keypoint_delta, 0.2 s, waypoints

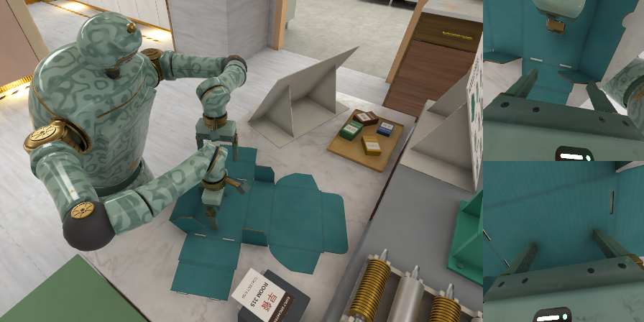R -66 687 481, 4 100 -1, -16 0 -99, 110. L -72 609 628, 1 100 -9, -98 3 18, 95. Base. Camera 702, 0 71 70, 100 0 0

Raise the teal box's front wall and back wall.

R501510500500501504498501495 L520505497528508494518487498 B500500500
